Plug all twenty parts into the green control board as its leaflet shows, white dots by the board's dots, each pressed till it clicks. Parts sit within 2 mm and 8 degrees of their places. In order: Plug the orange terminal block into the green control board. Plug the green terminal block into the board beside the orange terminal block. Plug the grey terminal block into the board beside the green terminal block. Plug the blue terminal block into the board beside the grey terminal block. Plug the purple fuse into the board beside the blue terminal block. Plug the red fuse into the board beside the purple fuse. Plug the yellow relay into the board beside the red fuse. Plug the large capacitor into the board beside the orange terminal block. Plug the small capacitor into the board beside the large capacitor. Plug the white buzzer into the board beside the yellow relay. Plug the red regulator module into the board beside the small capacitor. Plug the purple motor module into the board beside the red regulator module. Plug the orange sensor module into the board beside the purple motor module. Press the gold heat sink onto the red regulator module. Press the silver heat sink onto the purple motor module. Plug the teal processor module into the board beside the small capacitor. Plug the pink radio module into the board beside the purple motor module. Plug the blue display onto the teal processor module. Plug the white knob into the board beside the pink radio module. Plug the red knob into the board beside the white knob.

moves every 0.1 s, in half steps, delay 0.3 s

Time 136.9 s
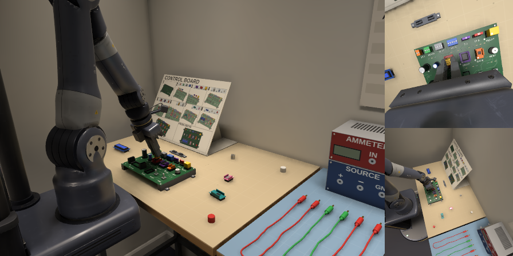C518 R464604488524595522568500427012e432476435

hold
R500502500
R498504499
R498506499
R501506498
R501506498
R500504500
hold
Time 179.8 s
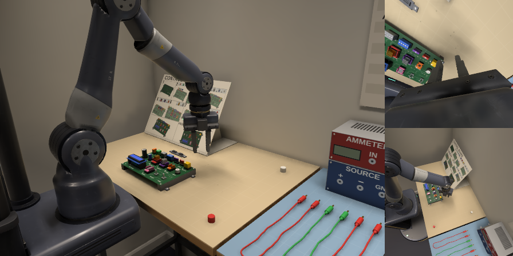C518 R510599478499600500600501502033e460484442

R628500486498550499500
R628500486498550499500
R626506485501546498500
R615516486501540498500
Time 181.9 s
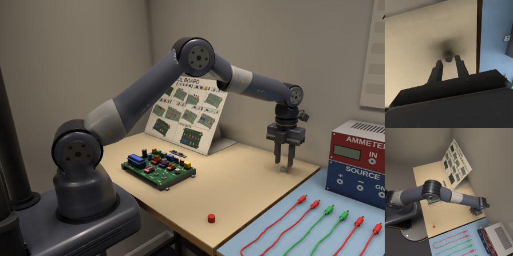C518 R571611471500600500574500433033e498517445

hold
R498512499
R497524497
R497526497
R498520499
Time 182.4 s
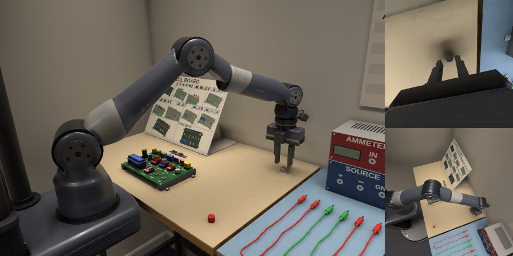C518 R571612472500600500575500433033e498517446

R498512499
hold
hold
hold
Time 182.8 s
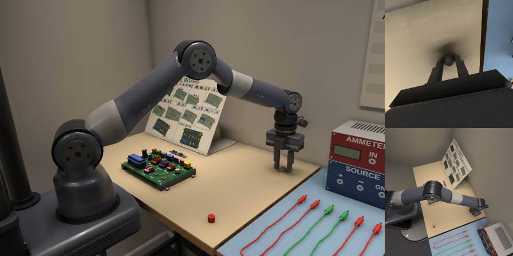C518 R570617472500600500575500433033e499519446

hold
R498498499500500500467
hold
hold
hold
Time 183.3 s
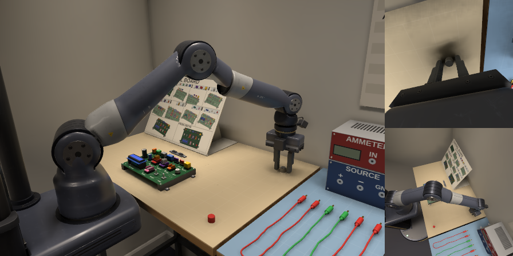C518 R570617472500600500575500433026e499519446

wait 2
R498490499
R497476500
R486452499
R467428496
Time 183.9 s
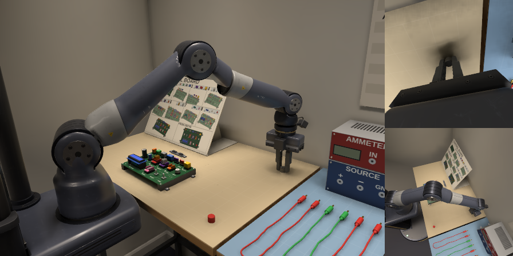C518 R570616471500600500575500433017e499519446

R437426495
R404448494
R384472493
R375488491
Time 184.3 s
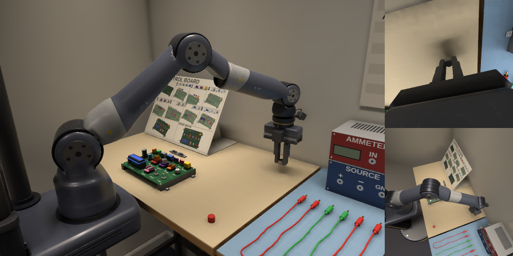C518 R566605471500600500575500433017e491507444

R375498491
R372500488
R374498490
R373498491
